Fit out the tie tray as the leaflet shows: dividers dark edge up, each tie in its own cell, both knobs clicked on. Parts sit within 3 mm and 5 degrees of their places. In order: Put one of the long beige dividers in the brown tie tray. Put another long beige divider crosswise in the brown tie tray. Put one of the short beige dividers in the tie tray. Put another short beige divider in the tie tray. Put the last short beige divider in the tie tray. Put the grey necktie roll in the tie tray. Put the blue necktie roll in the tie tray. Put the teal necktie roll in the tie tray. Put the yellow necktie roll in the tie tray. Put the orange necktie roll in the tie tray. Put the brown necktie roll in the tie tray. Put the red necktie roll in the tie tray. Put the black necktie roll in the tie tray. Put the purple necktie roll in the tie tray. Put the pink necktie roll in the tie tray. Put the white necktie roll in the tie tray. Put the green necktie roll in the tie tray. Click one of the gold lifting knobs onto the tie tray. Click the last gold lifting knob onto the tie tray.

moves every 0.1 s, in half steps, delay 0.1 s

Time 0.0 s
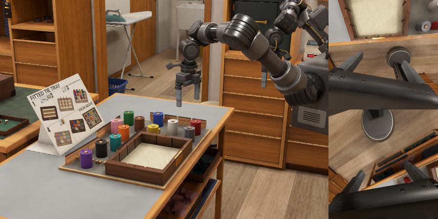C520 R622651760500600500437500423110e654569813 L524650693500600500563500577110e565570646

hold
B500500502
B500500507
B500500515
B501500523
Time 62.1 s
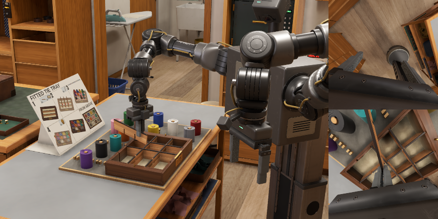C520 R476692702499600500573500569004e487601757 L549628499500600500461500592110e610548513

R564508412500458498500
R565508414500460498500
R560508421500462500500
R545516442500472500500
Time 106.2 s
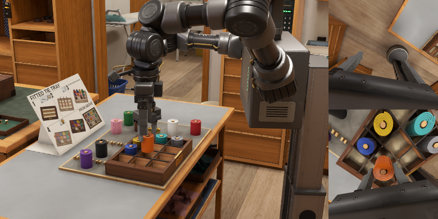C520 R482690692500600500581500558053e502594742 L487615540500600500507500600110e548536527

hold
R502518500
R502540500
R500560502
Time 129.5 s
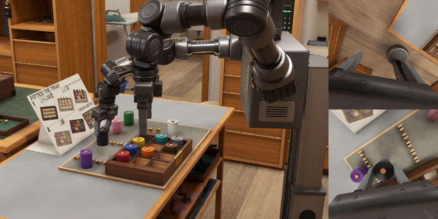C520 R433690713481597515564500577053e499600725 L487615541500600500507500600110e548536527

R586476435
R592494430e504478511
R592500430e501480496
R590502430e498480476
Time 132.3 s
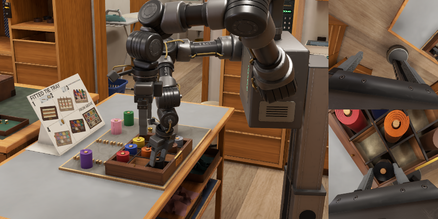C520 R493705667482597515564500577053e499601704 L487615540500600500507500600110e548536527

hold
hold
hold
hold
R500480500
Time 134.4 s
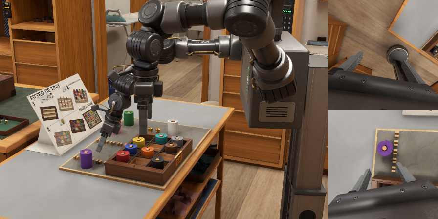C520 R431696685459591502505500600072e498601720 L487615541500600500507500600110e548536527

R438504517499482508500
R467502508499490504500
R488500502
hold
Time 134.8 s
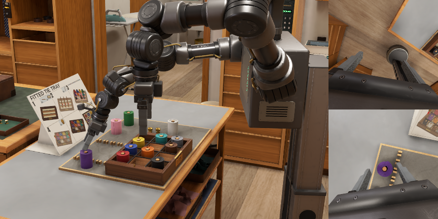C520 R417696689455589496491500600072e499608717 L487615540500600500507500600110e548536527

hold
hold
hold
R500510500
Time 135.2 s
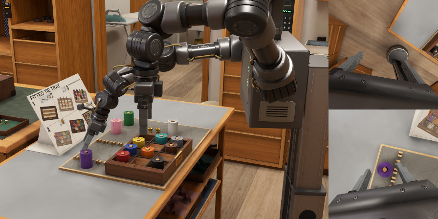C520 R417696689455589495490500600072e499608717 L487615541500600500507500600110e548536527

R500522502
R502536502
R502544500
R500540500
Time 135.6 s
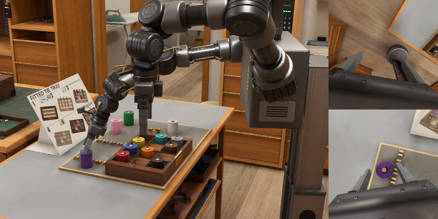C520 R417701689455589495490500600072e499611716 L487615540500600500507500600110e548536527

R500530500
R500516500
hold
hold
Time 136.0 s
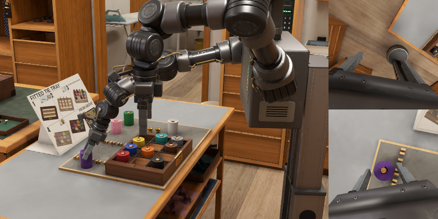C520 R417707689455589495490500600072e500617713 L487615540500600500507500600110e548536527

R500500502500500500472
hold
hold
hold
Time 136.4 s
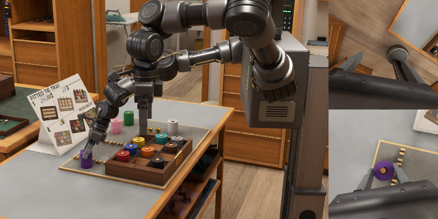C520 R417707689455589495490500600054e500617713 L487615540500600500507500600110e548536527

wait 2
R500480500
R502456500
R508422499
R523404494
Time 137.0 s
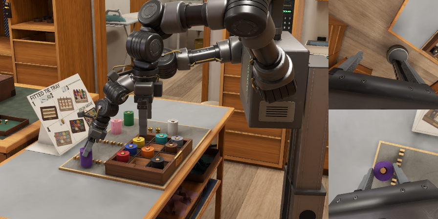C520 R417703689455589495490500600053e499613715 L487615540500600500507500600110e548536527

R549404488
R576422479
R597454473e506438550
R609478472e506456537
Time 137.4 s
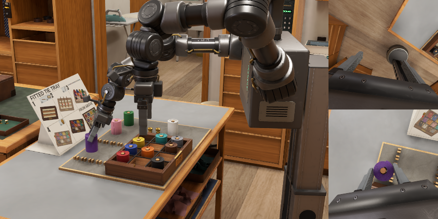C520 R426686687454589495490500600053e499597727 L487615540500600500507500600110e548536527

R615496471e507470527
R614500469
R614504469
R614504469
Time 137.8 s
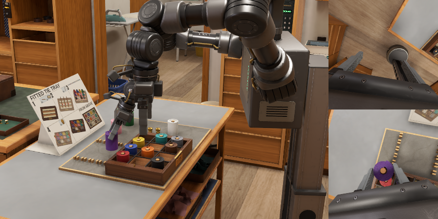C520 R448682681454589495490500600053e500589733 L487615540500600500506500600110e548536527

R610508469
R599516473
R570530480e495514470
R537536490
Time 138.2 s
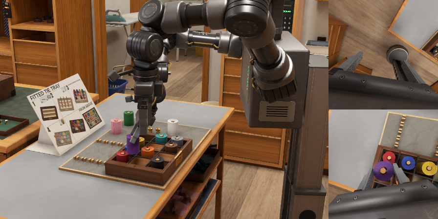C520 R469684675454589495490500600053e500590730 L487615540500600500507500600110e548536527

R512528498
R504512499
hold
hold
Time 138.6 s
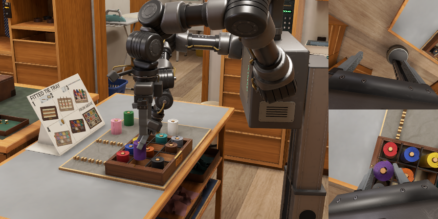C520 R474689674455589495490500600053e499593728 L487615540500600500507500600110e548536527

hold
hold
hold
hold
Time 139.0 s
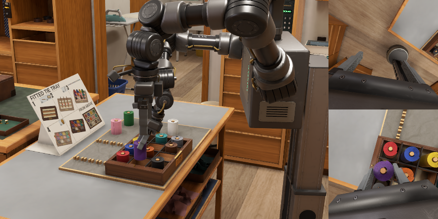C520 R474689674455589495490500600053e499593727 L487615540500600500507500600110e548536527

R500520502
R500540500
R500558500
R500562500
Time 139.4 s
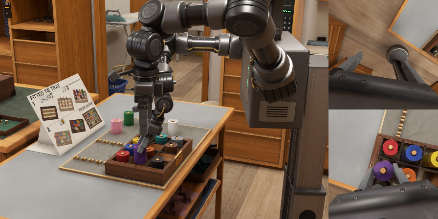C520 R474694674455589495490500600053e499596727 L487615540500600500507500600110e548536527

R500552500
R500536502500498502500
R500516500
R502506500500500500512
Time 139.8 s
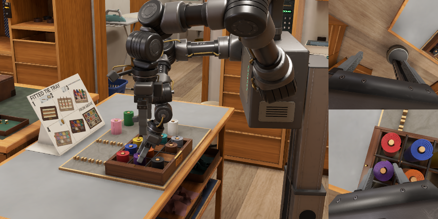C520 R474704674455589495490500599053e499605727 L487615540500600500507500600110e548536527

hold
hold
hold
hold
hold
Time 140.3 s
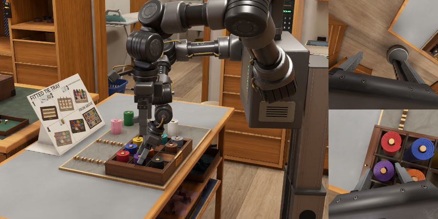C520 R474704674455589495490500599065e499606727 L487615540500600500507500600110e548536527

R502478502
R500458502e496462503
R499444504e499450504
R496446513500500500507
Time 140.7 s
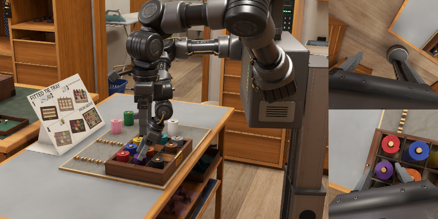C520 R474699674455589495490500599065e499602727 L487615541500600500507500600110e548536527

R487464545500502498500
R476488577501506494500
R469502603501508494500
R464506612501508494500
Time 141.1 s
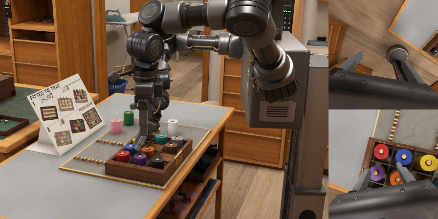C520 R471693684457590497492500600072e500596735 L487615540500600500507500600110e548536526

R465506615499508494500e530492592
R464504614499508492500
R466502611501508492500
R464502614501508494500
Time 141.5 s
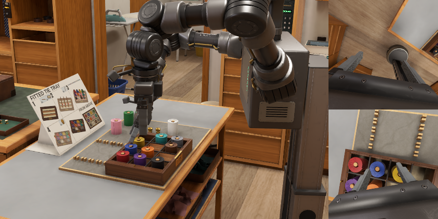C520 R463694707461592499498501600072e506594754 L487615541500600500507500600110e548536527

R465504615501508494500
R465504615499508494500
R464504614499508494500
R465504615499508494500e528516544
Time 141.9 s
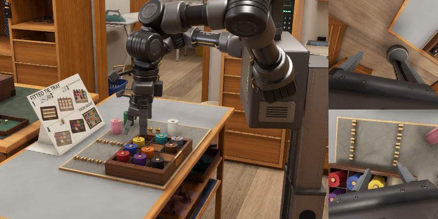C520 R456695730465594501504500600072e512595767 L487615541500600500507500600110e548536527

R466504613501508492500
R466504613501508492500
R466504611499508494500
R465504615499508494500
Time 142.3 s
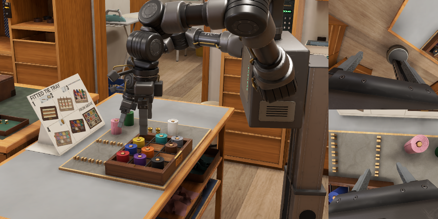C520 R449696753471596502509500600072e517597774 L487615541500600500507500600110e548536526

R465504615499508494500
R465502607501508496500
R472502586501506496500
R480502560501504496500
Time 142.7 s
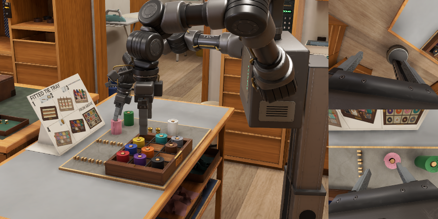C520 R442697776475597503514501599072e516601773 L487615541500600500507500600110e548536526

R489500532
hold
hold
hold
